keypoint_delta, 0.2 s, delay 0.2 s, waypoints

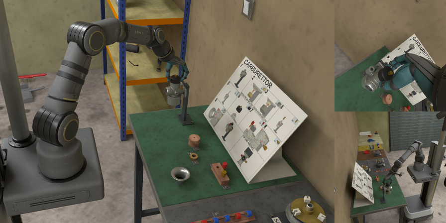R 76 688 1243, -1 100 -1, 93 1 38, 41, tips 14 12 105, 20 66 106, 5 65 105. Base. Camera 903, 4 56 82, 100 -6 0

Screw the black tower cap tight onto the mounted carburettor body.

R500499499520500469482499537t499497500i500504500m501504500 B500500500
